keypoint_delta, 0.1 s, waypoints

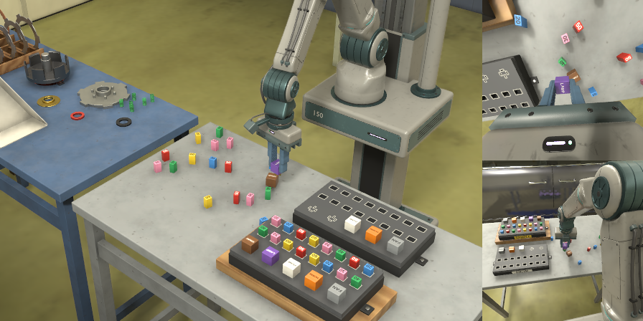R 92 1017 1465, 1 100 0, -67 0 74, 26. Camera 1107, 0 57 82, 100 0 0

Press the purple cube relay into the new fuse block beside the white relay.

R534496458487499526512499472
